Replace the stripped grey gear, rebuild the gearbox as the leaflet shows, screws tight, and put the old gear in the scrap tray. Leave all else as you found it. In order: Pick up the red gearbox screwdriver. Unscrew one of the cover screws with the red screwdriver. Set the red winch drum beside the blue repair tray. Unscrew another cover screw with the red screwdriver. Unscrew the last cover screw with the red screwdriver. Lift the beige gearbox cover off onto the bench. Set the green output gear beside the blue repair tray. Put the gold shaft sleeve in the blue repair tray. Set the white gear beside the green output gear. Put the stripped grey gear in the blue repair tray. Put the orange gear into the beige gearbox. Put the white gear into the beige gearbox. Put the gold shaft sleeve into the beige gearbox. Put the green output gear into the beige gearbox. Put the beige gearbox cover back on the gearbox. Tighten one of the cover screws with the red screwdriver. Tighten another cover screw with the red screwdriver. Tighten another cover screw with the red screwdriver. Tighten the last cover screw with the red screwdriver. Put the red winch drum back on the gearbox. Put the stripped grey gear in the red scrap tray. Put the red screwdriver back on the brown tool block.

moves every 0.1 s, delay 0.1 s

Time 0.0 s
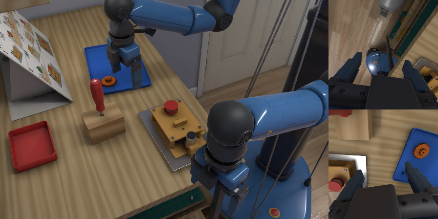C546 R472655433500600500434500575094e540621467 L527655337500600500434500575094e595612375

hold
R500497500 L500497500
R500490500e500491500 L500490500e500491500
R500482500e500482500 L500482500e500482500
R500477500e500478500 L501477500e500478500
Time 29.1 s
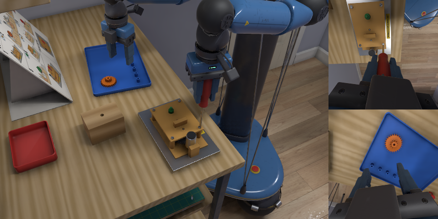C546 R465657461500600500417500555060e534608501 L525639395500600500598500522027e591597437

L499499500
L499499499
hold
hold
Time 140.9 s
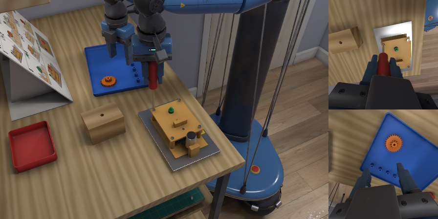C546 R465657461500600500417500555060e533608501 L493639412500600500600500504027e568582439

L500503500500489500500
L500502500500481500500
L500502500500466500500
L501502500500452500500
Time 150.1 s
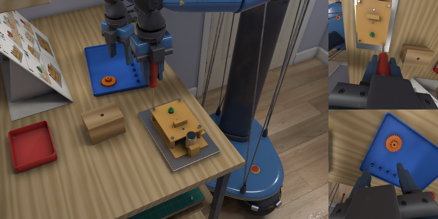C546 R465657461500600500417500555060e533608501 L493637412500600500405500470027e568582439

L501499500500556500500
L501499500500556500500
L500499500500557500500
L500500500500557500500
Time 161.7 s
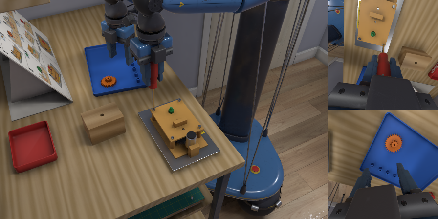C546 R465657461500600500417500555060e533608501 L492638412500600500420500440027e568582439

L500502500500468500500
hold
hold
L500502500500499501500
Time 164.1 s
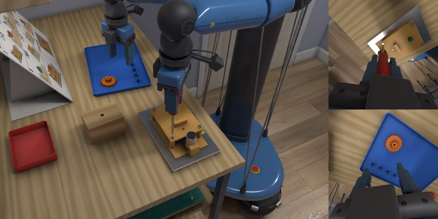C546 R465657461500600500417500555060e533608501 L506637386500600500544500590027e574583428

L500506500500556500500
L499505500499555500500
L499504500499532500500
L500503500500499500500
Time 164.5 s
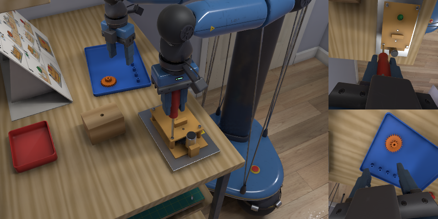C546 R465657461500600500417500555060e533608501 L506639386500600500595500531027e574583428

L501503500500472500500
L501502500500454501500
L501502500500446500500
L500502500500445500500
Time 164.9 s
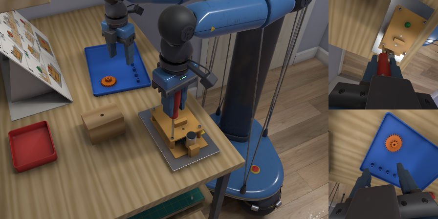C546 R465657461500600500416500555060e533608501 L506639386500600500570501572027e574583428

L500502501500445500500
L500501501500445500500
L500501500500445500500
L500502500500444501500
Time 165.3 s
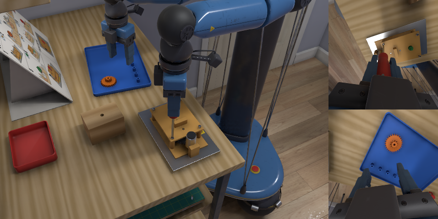C546 R465657461500600500417500555060e533608501 L506639386500600500493501600027e574583428

L500502500500445501500
L500501500500445500500
L500501500500444500500
L500501500500445500500
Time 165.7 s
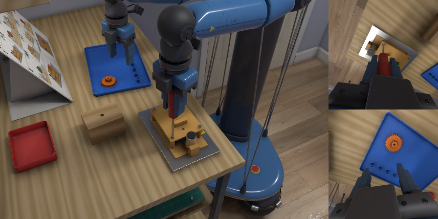C546 R465657461500600500417500555060e533608501 L506639386500600500420500561027e574583428

L500501500500445500500
L500501500500445501500
L500501500500445501500
L500501500500445500500
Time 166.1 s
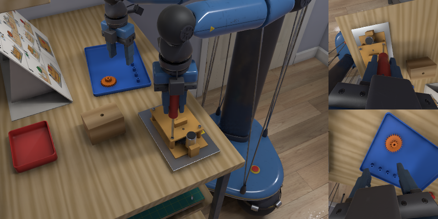C546 R465657461500600500416500555060e533608501 L506639386500600500402500480027e574583428

L499501500500445500500
L499501500500446500500
L500501500500446500500
L500501500500445500500
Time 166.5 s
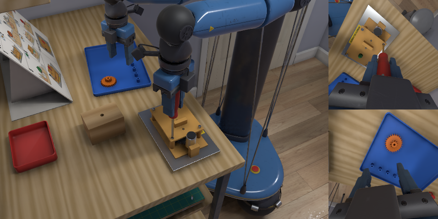C546 R465657461500600500416500555060e533608501 L506639386500600500450500414027e574582428

L500501500500445500500
L500501499500446500500
L500502500500462500500
L500502500500485500500
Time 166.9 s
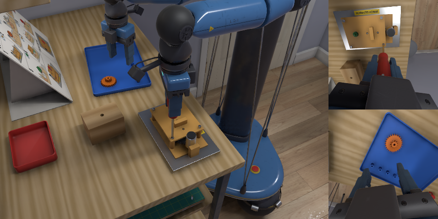C546 R465657461500600500417500555060e533608501 L506639386500600500528500404027e574582428

hold
hold
hold
L500498500500503500500
L500495500500509500500
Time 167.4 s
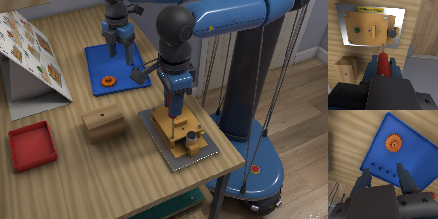C546 R465657461500600500417500555060e533608501 L506639386500600500534500406027e574582428

L500494500500529500500
L500497501500548500500
L500499501500555500500
L500499501500556500500
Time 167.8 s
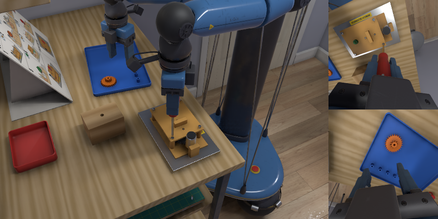C546 R465657461500600500417500555060e533608501 L506638386500600500482500402027e574582428

L500499501500556500500
L501500501500556500500
L501500500500557500500
L501499500500557500500
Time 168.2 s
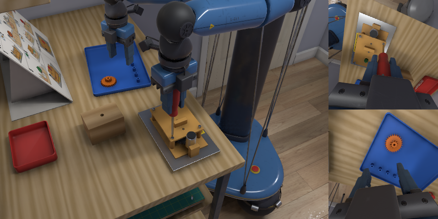C546 R465657461500600500417500555060e533608501 L506638386500600500413500451027e574583428

L501499501500556500500
L501500501500557500500
L501500500500557499500
L501500499500556499500
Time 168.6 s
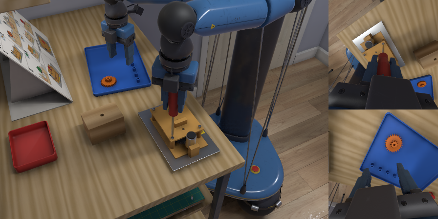C546 R465657461500600500417500555060e533608501 L506638386500600500407500536027e574583428

L501499499500556500500
L501499500500557500500
L500500500500556500500
L500500500500556500500
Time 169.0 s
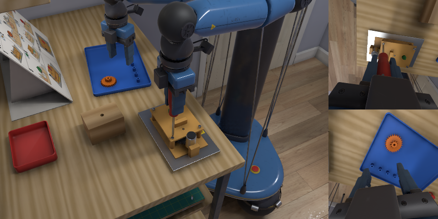C546 R465657461500600500417500555060e533608501 L506638386500600500468500595027e574583428

L500499499500557500500
L500499499500557500500
L500500499500556500500
L500501500499556500500
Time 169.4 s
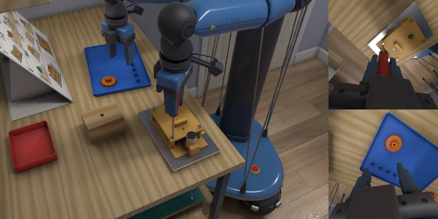C546 R465657461500600500417500555060e533608501 L506638386500600500552500586027e574583428

L500502500499557500500
L499503500500552500500
L499503500500528500500
L501503500500503500500
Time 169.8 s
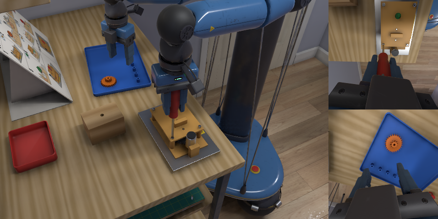C546 R465657461500600500417500555060e533608501 L506639386500600500597500524027e574582428

L501502500500489500500
L501502500500481500500
L501502500500466500500
L501502500500451500500
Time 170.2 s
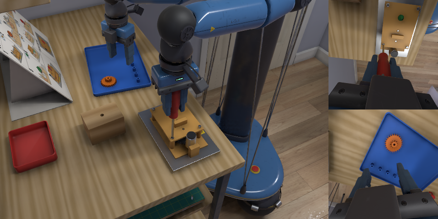C546 R465657461500600500417500555060e533608501 L506639386500600500590500544027e574582428

L501502500500445500500
L501502501500445500500
L501502501500444500500
L501502501500444500500
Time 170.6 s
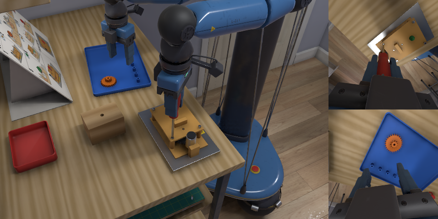C546 R465657461500600500417500555060e533608501 L506639386500600500529500596027e574583428

L500502501500444500500
L500502501500444500500
L500502501500445500500
L500502501500445500500
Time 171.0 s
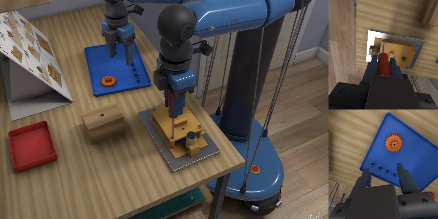C546 R465657461500600500417500555060e533608501 L506639386500600499447501585027e574583428

L500502500501444501500
L500502500501444501500
L500502501500444500500
L499502501500444500500
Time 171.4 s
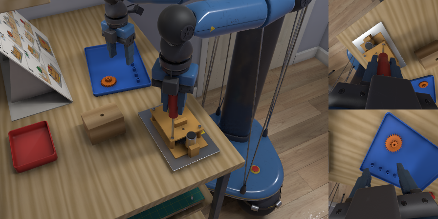C546 R465657461500600500416500555060e533608501 L506639386500600500401500517027e574583428

L499502500500444500500
L499502500500444500500
L500502500500444501500
L500502500500445501500
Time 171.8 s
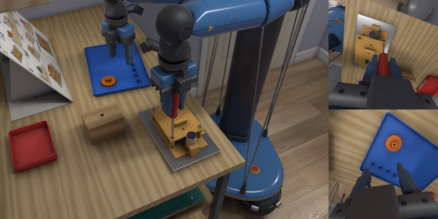C546 R465657461500600500417500555060e533608501 L506639386500600500422500437027e574582428

L500502500500445501500
L500502499500444500500
L500502499500444500500
L500502499500448500500
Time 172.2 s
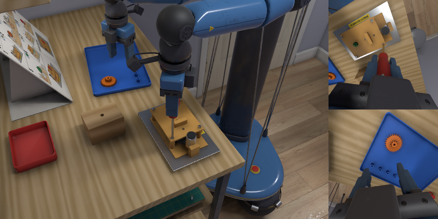C546 R465657461500600500417500555060e533608501 L506639386500600500495500400027e574582428

L500502500500468500500
L500502500500488500500
hold
hold
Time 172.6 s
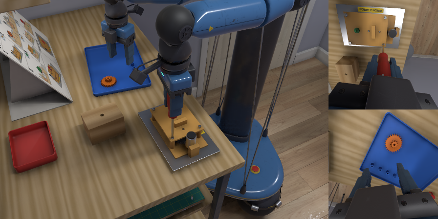C546 R465657461500600500417500555060e533608501 L506639386500600500534500406027e573582427

L500498500500503501500
L500495500500509501500
L500495501500527500500
L500497501499547500500
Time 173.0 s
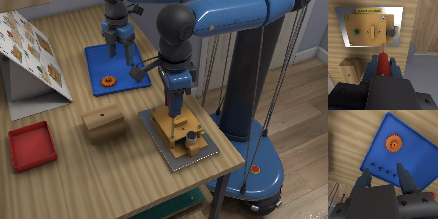C546 R465657461500600500417500555060e533608501 L506638386500600500522500402027e574582428

L500499501500555500500
L500499501500556500500
L501499501500556500500
L501500501500557500500
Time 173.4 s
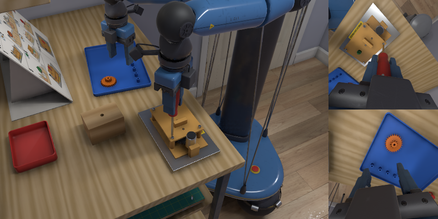C546 R465657461500600500417500555060e533608501 L506638386500600500442500418027e574582428

L501500501500557500500
L501500500500557500500
L501500500500556500500
L501499500500556500500
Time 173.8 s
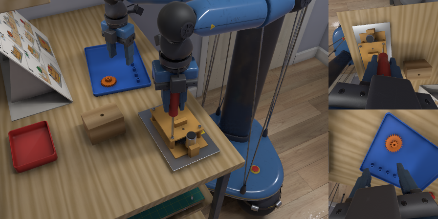C546 R465657461500600500417500555060e533608501 L506638386500600500400500493027e574583428

L501499500500556500500
L501500500499556500500
L501500500499557500500
L501499500500557499500
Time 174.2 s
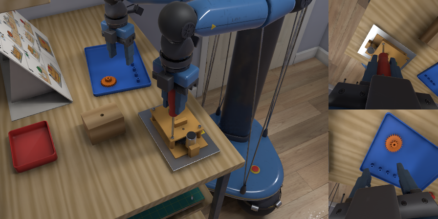C546 R465657461500600500417500555060e533608501 L506638386499600500430500572027e575583428

L500499499500556499500
L500500499500556500500
L500500499500557500500
L500499500500557500500
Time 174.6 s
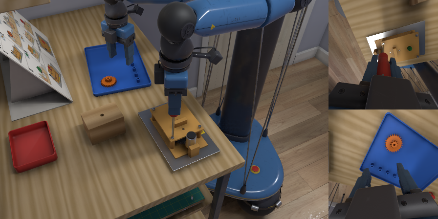C546 R465657461500600500417500555060e533608501 L506638386500600500510500599027e574583428

L500499500500557500500
L500500500500557500500
L499502499500556500500
L499504499500551501500
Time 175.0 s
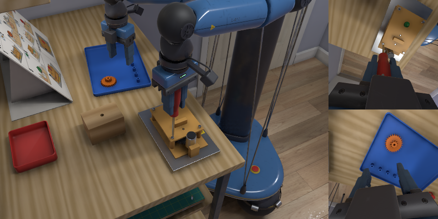C546 R465657461500600500417500555060e533608501 L506638386500600500583500555027e574583428

L500503500499528501500
L501503500499503500500
L500502500500489500500
L500502500500481500500
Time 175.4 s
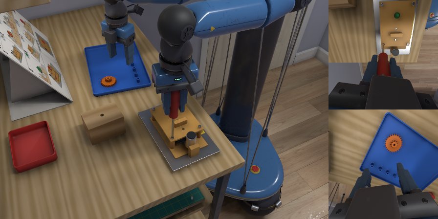C546 R465657461500600500417500555060e533608501 L506639386500600500596500527027e574583428

L501502500500466500500
L501502500500452500500
L501502500500446500500
L501502501500444500500
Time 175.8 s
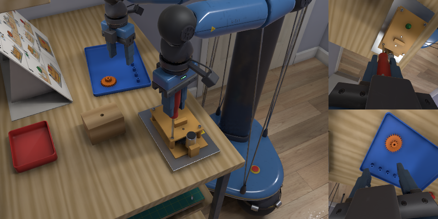C546 R465657461500600500417500555060e533608501 L506639386500600500566500575027e574583428

L501502501500444500500
L500502501500445500500
L500502501500445500500
L500502501500444500500
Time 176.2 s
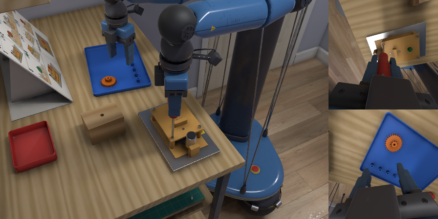C546 R465657461500600500417500555060e533608501 L506639386500600500487500599027e574583428

L500502501500444500500
L500502501501445500500
L500502501501445501500
L500502501500444500500
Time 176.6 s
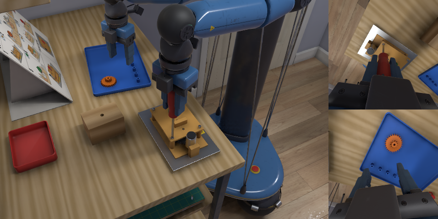C546 R465657461500600500416500555060e533608501 L506639386500600500417500556027e574583428

L500502501500444500500
L500502500500445500500
L499502500500444500500
L499502500500444501500
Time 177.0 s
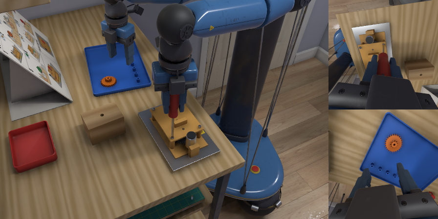C546 R465657461500600500417500555060e533608501 L506639386500600500403500475027e574583428

L500502500500445501500
L500502500500445501500
L500502499500444500500
L499502499500444500500
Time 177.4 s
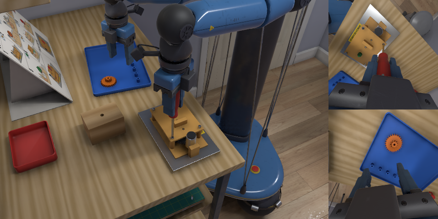C546 R465657461500600500417500555060e533608501 L506639386500600500455500411027e574583428

L500502499500444500500
L500502500500448501500
L500502500500468501500
L500502500500489500500
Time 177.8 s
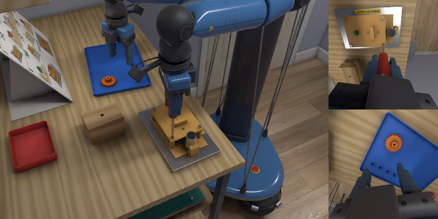C546 R465657461500600500416500555060e533608501 L506639386500600500530500405027e574582428

hold
hold
L500498500500502500500
L500495500500509500500
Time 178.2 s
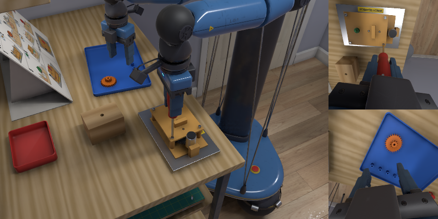C546 R465657461500600500417500555060e533608501 L506639386500600500533500406027e574582428

L500495501500528500500
L500497501500547500500
L500499501500555500500
L500499501500556500500
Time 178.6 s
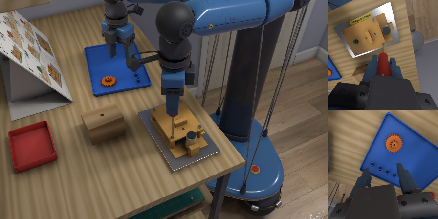C546 R465657461500600500417500555060e533608501 L506638386500600500482500402027e574582428

L501499501500556500500
L501500501500556500500
L501500501500557500500
L501500500500557500500
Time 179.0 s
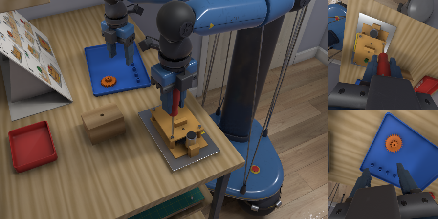C546 R465657461500600500417500555060e533608501 L506638386500600500413500451027e574583428

L501500500500556500500
L501499500500556500500
L501499500500557500500
L501500500500557499500
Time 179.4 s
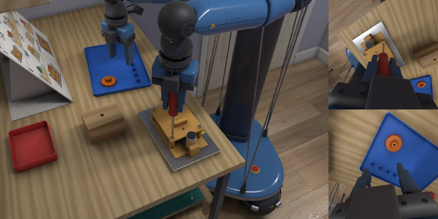C546 R465657461500600500417500555060e533608501 L506637386499600500407500535027e574583428

L501500500500556499500
L500499500500556500500
L500499499500556500500
L501499499500557500500
